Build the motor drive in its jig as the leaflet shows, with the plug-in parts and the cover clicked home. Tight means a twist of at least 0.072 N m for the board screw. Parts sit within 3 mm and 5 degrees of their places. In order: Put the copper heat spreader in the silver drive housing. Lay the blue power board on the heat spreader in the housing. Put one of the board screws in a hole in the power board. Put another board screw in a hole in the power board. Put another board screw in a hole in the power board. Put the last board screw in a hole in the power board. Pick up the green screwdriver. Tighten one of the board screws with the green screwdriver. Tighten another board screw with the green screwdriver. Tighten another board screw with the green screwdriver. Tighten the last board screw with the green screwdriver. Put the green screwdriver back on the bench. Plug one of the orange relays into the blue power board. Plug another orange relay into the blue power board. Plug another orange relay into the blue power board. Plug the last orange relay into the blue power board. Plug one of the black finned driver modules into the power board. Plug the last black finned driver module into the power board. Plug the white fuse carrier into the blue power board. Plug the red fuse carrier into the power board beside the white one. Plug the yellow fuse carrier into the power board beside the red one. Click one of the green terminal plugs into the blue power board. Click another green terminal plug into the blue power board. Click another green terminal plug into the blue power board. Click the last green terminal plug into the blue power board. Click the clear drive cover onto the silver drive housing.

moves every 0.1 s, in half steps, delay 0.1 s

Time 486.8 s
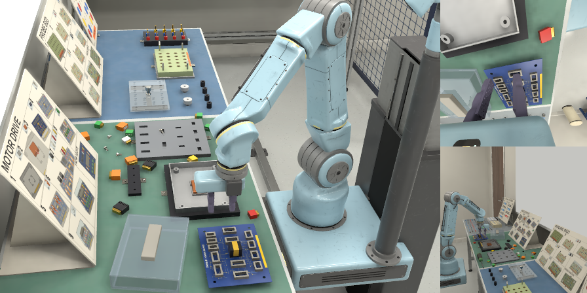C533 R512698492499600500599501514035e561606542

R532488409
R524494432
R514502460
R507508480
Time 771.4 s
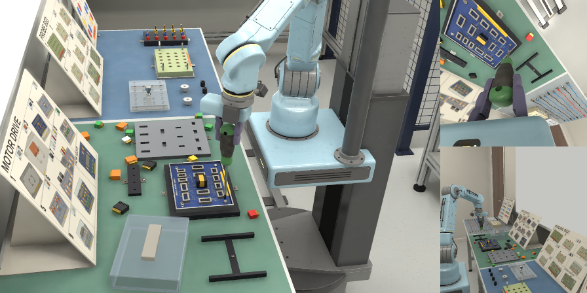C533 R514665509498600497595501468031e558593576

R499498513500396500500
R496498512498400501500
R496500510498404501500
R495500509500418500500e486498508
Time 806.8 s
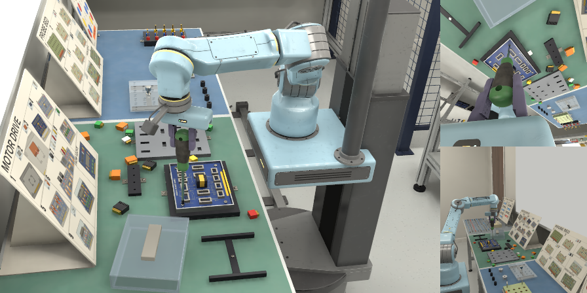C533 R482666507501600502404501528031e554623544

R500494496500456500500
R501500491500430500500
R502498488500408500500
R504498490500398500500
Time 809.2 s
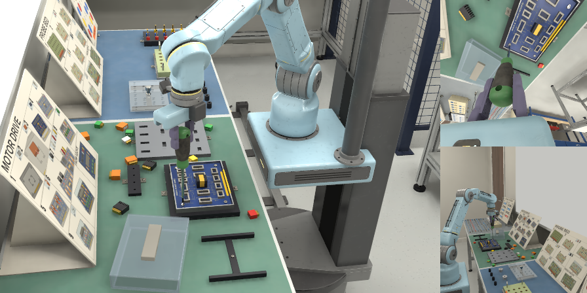C533 R488664509501600497562501579031e535599574

R494500502500442500500e490502502
R498500501500468500500
hold
hold
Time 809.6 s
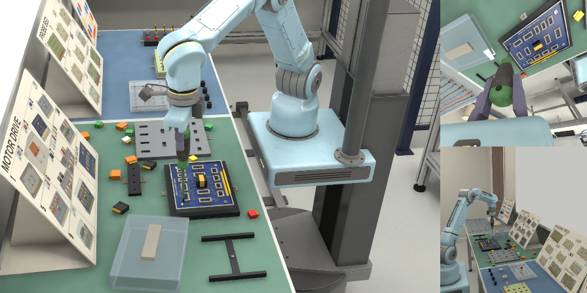C533 R486665509502600499520501598031e532599575

R500498500
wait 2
R500500500
R500502500
R500504500
R500506500
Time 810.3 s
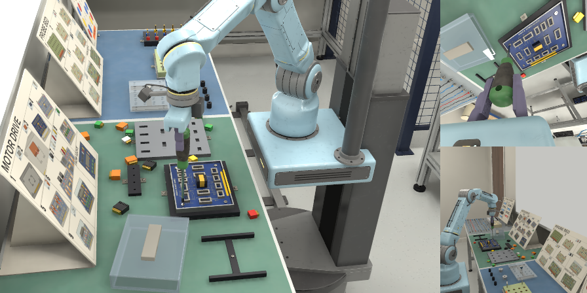C533 R486665510502600499520501598031e532599575

R500508500
R500510500500506500500
R504508498500542500500
R509504496500580500500
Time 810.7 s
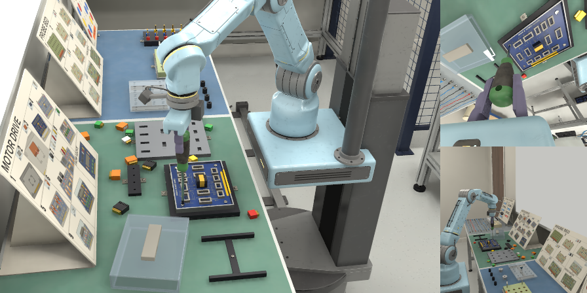C533 R486666509502600499527501596031e532600575

R510504494500598500500
R510504492500600500500
R509504490500602500500e533504480
R507504486500606500500
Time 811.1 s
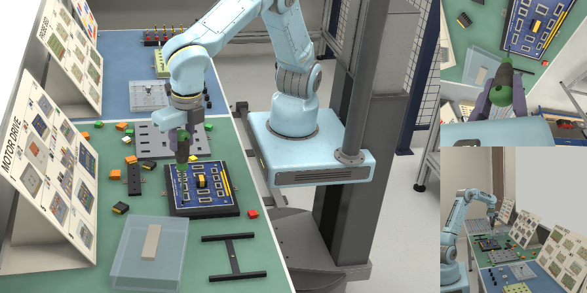C533 R488666509501600497578501562031e536599573

R505506485500606500500
R501506487500608500500
R498506486500608500500
R495506487500610500500
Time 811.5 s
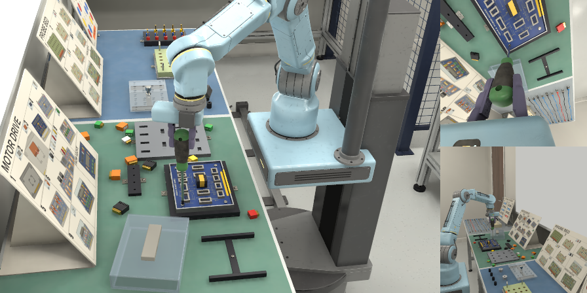C533 R489666506498600497597501477031e542601568

R493506488500612500500e524522464
R491506489500610500500e523526460
R489506489503612501500
R487506495500614500500
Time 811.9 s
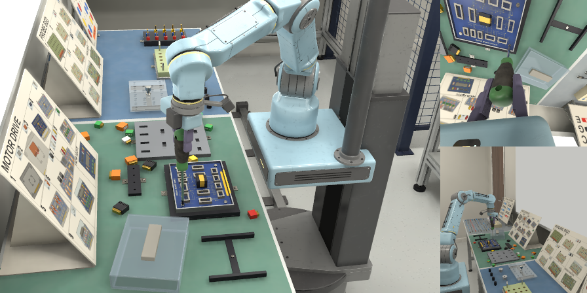C533 R487666503497600499548501412031e546605561

R487506499500612500500
R487506499501612502500
R487506501503612501500e513532464
R487506505500612500500e514534466
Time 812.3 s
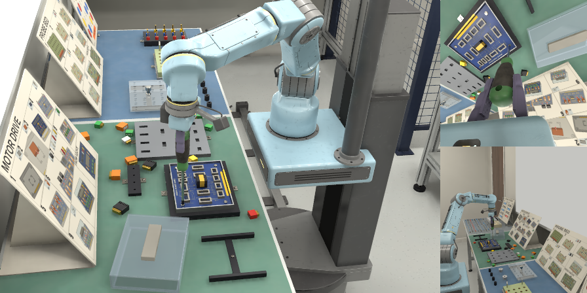C533 R485666503497600501467500406031e549610555

R489506509500614500500
R491506510501614502500
R494506511503612501500
R496506512502614499500
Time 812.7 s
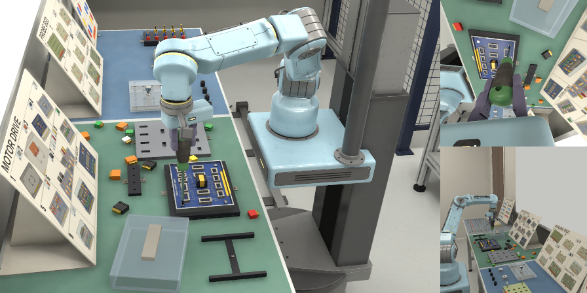C533 R483666504499600502412500453031e551617549

R499506513500612500500e518534471
R504506514501612502500e524538469
R506504508503590501500e518532475
R502504504502546499500
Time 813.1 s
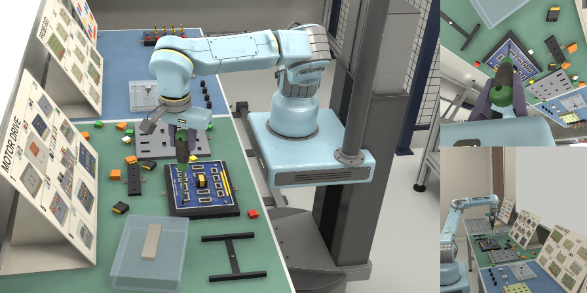C533 R483666508502600502410501543031e554623543

R501504502500512500500
hold
hold
R499496498500494500500
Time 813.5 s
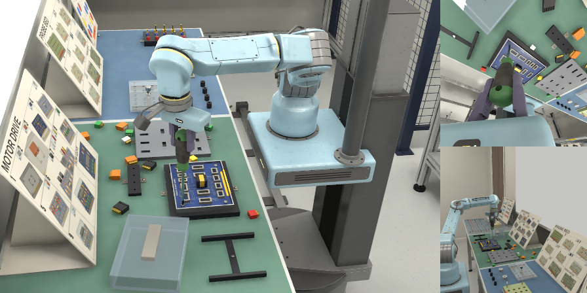C533 R483666508502600501416501553031e555625542

R499488498500484500500
R498486496500472500500
R500492494500456500500
R499500492500430500500
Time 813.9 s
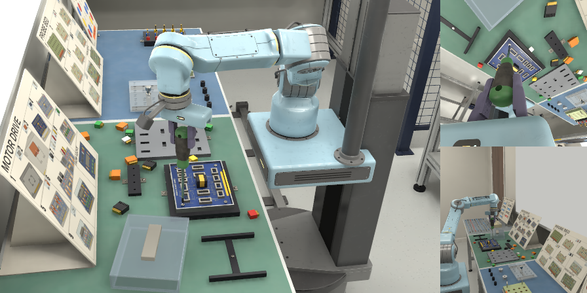C533 R482664507502600502408501539031e554623543

R498500490500408500500
R500498489500398500500
R504498488500396500500e491476519
R506498489500396500500e492478518
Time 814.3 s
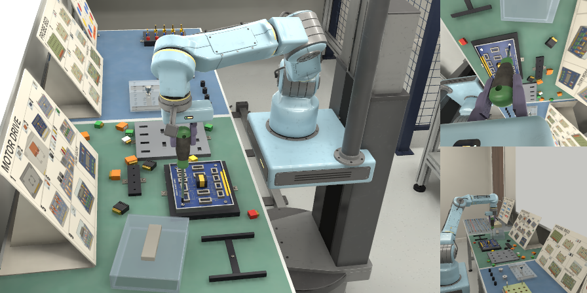C533 R482664505500600503405500470031e551618548

R508500488500396500500e492476523
R510500492500396500500e493476525
R511500495500396500500
R512500497500396500500
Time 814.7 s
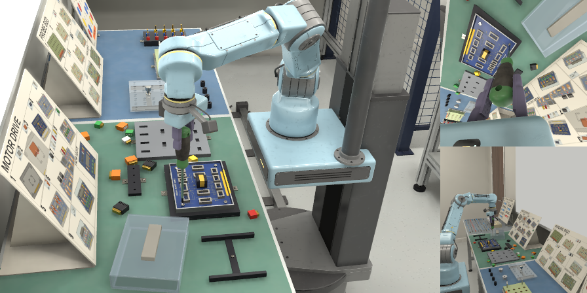C533 R484665503497600502454500411031e549613552

R513498499500396500500
R513498501500396500500
R512498504500396500500
R510498504500396500500e491480525
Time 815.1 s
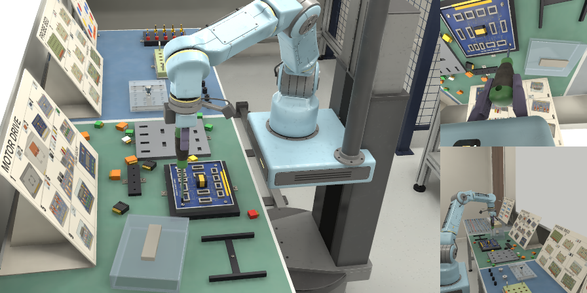C533 R487665503497600499531501405031e547607559

R509500507500394500500e491482525
R510500509500396500500
R505500513500398500500
R503498512500396500500
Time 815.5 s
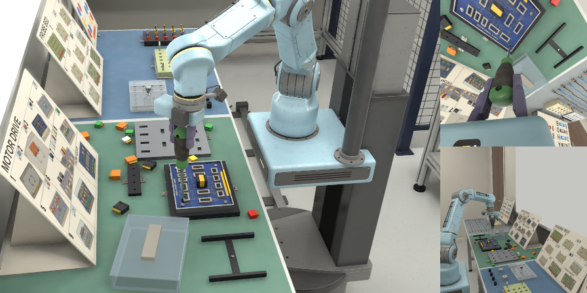C533 R489665505498600498589501455031e544603565

R501500513500394500500
R498498512498396501500
R496498512498394501500e482492520
R494498511500396500500
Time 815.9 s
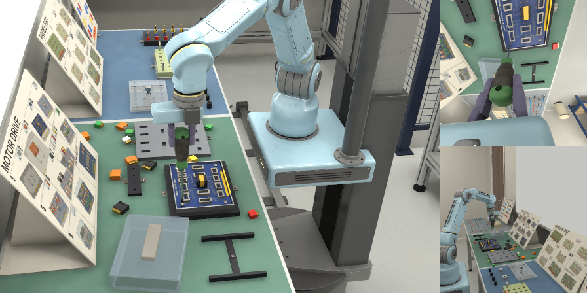C533 R489664507500600496594502533031e539600571

R495500509500400500500
R492500508500416500500
R493500505500442500500
R496500502500468500500
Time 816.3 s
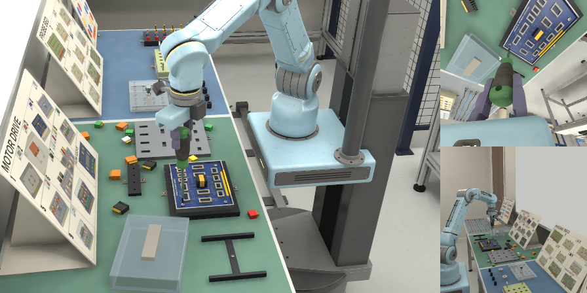C533 R487664509501600498552501585031e535599574

hold
hold
hold
R500502500
hold
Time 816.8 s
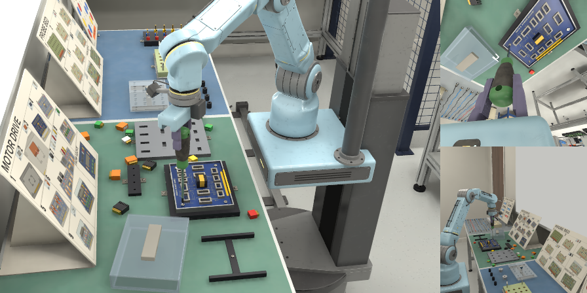C533 R487665509502600498545501589031e534599575

R500504500
R500506500
R500510500
R500510500500506500500
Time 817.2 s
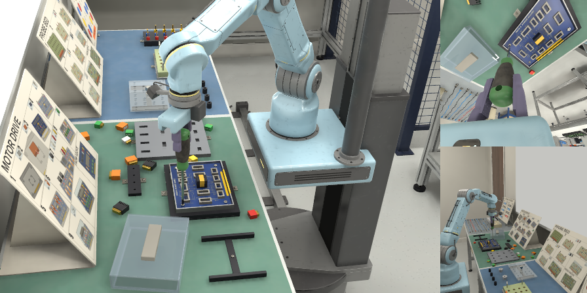C533 R487666509502600498545501589031e533599575

R503506497500542500500
R508504492500580500500
R509504490500598500500e529500481
R508504488500604500500e532502478
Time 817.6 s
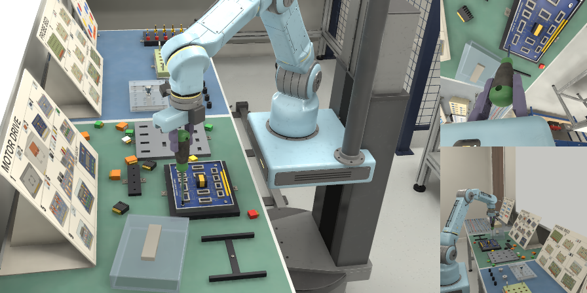C533 R488666509501600497576501565031e535599574

R505504487500608500500e529506477
R503504486500606500500
R501506487500606500500
R498506486501608502500
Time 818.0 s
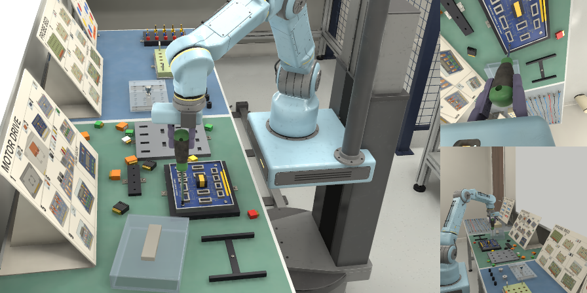C533 R489666506499600497599501490031e541600569

R495506487500606500500
R491506489500606500500e520522466
R490506491500608500500
R490506491501608502500
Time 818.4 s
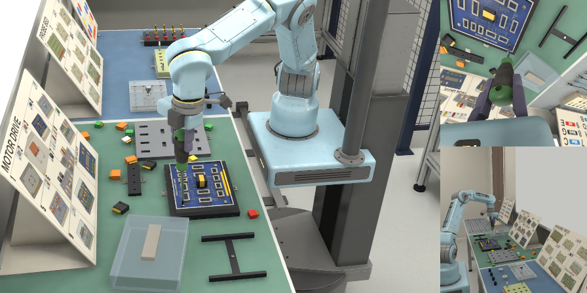C533 R488666504497600498562500422031e545604563

R487506495500608500500
R486506497500606500500
R487506501500604500500e514530466
R488506503501608502500
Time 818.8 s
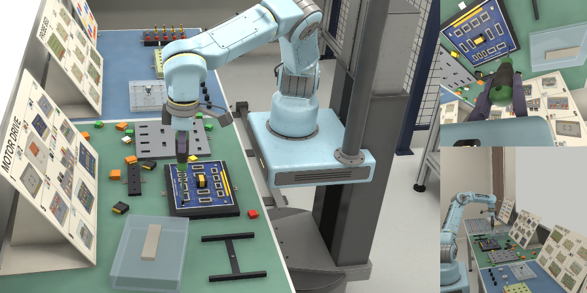C533 R485666503497600500486500401031e548609557

R489506505503606501500
R490506506502606499500
R491506510500608500500
R494506511501608502500
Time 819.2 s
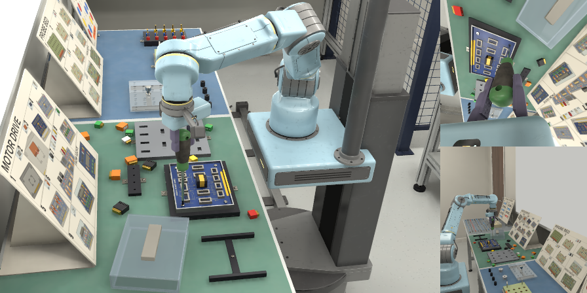C533 R483666504499600502426500433031e550615551

R496506510503608501500e516532472
R498506512502606499500e517536469
R501506513501608502500
R505504511501600502500
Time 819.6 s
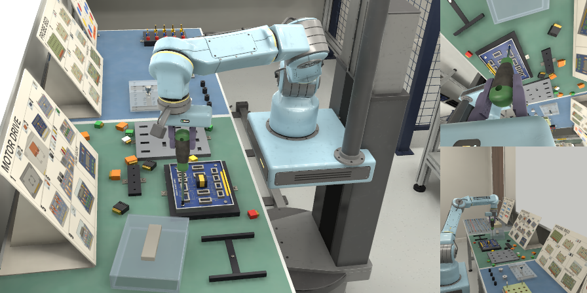C533 R482666507502600502401501517031e552621545

R502504506503566501500
R501504502501526502500
hold
hold
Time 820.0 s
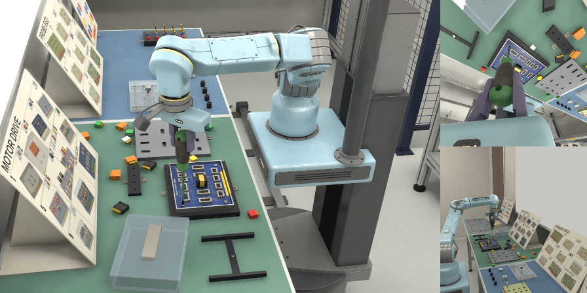C533 R483666508502600501416501554031e555625542

R499496498500494500500
R499488498500484500500
R499486498500470500500
R500494494500456500500
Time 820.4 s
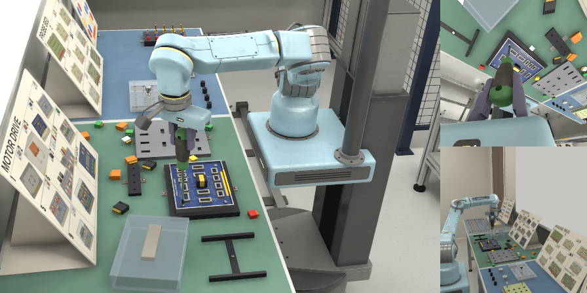C533 R483665508502600502413501549031e554624543

R498500490500430500500
R500500489500406500500
R500498489500398500500
R504498488500394500500e489478520
